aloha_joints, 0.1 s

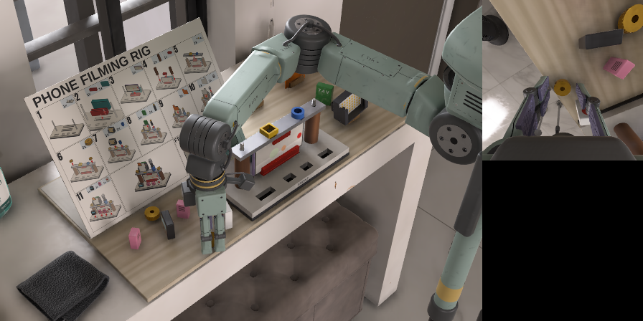R joints -7 96 -87 105 -83 92 -129, 469 426 40, 0 0 -100, 88 -48 0, 48. Torso joints 612. Base. Camera -235 953 1039, 56 -48 -68, -65 -76 0
[-0.129, 1.682, -1.512, 1.836, -1.450, 1.598, -2.246, 0.40, 0.612, 0.000, 0.000, 0.000]

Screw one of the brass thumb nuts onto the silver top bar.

[-0.126, 1.674, -1.523, 1.843, -1.461, 1.589, -2.242, 0.40, 0.612, 0.000, 0.000, 0.000]
